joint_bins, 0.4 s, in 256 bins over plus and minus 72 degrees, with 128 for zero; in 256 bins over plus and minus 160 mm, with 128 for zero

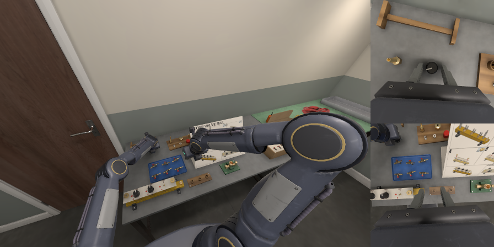R joints -10 9 -1 123 -40 35 35, 425 -203 245, 36 0 -93, 1 -100 0, 42. L joints -9 90 22 36 -68 48 52, 736 1 22, 45 4 -89, 10 -99 0, 47. Torso joints 571. Base. Head -20 39. Camera 55 -30 796, 73 -27 -63, -34 -94 0

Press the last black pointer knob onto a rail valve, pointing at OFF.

128 128 128 128 128 128 128 98 128 129 128 127 128 128 128 17 129 128 128 128 128 128
